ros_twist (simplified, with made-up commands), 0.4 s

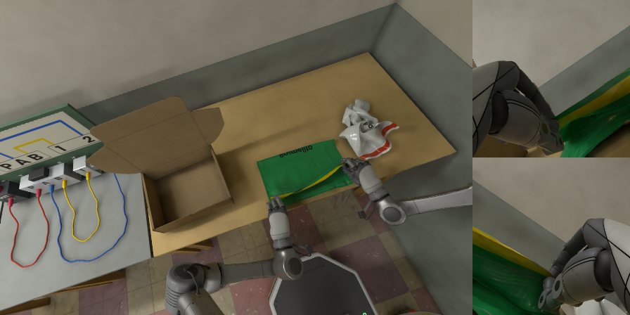R 560 -217 861, 80 11 -59, 58 8 81, 0, tips 19 49 122, 19 60 124, 7 48 68, -11 46 60. L 514 88 861, 81 -12 -58, -58 8 -81, 0, tips 19 -49 122, 19 -60 124, 7 -49 67, -11 -46 60. Base. Camera 343 195 1693, 43 -2 -90, -30 -94 -12

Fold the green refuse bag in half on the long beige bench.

right_twist: {linear: {x: -0.021, y: 0.014, z: 0.001}, angular: {x: 0.00, y: 0.00, z: 0.00}}
right_gripper: {position: 0.000}
right_thumb: {thumb_x: 0.000, thumb_y: 0.000, thumb_z: 0.000}
right_index: {index_x: 0.000, index_y: 0.000, index_z: 0.000}
right_middle: {middle_x: 0.000, middle_y: 0.000, middle_z: 0.000}
right_ring: {ring_x: 0.000, ring_y: 0.000, ring_z: 0.000}
left_twist: {linear: {x: 0.000, y: 0.014, z: 0.000}, angular: {x: 0.00, y: 0.01, z: 0.00}}
left_gripper: {position: 0.000}
left_thumb: {thumb_x: 0.000, thumb_y: 0.000, thumb_z: 0.000}
left_index: {index_x: 0.000, index_y: 0.000, index_z: 0.000}
left_middle: {middle_x: 0.000, middle_y: 0.000, middle_z: 0.000}
left_ring: {ring_x: 0.000, ring_y: 0.000, ring_z: 0.000}
cmd_vel: {linear: {x: 0.000, y: 0.000}, angular: {z: 0.000}}
